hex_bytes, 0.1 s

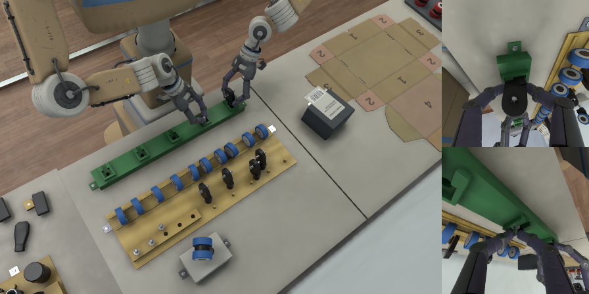R 26 897 578, 56 82 -9, 16 0 99, 3, tips 0 -10 146, 0 10 146. L 114 893 652, -26 87 -42, 56 -21 -80, 31, tips 0 24 144, 0 -24 145. Base. Camera 942, 8 88 47, 100 -9 0

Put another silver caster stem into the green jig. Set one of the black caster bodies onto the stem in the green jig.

800800800800800800FFF8008008008008008007FD7FE7F0800800800DDB800800800800800800800800800
